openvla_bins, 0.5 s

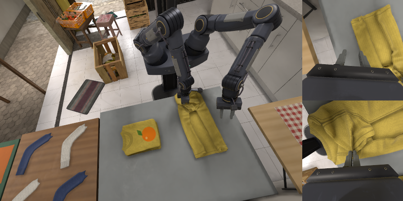R 222 11 973, 14 51 85, -3 86 -51, 2. L 418 88 795, 20 77 61, -94 -2 34, 39. Base. Camera 911, -14 -51 -85

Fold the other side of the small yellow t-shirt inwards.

126 130 130 128 129 130 0 128 128 128 128 128 128 90 128 128 128
